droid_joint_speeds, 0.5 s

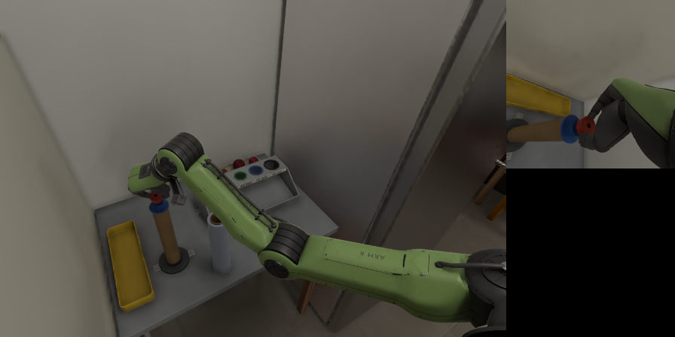R joints 64 5 68 -88 -34, 741 -235 303, 16 -39 -91, 93 38 0, 15, tips 16 25 124, 15 67 126, 7 45 62, -10 43 56. Torso joints 635. Base. Camera 332 137 813, 28 -71 -64, -92 -38 2

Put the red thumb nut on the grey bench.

[-0.14, -0.16, 0.29, -0.14, -0.10, 1.00, 0.000, 0.000, 0.000, 0.000, 0.000, 0.000, 0.000, 0.000, 0.000, 0.000, 0.000, 0.000, 0.000, 0.000, 0.000, 0.000]
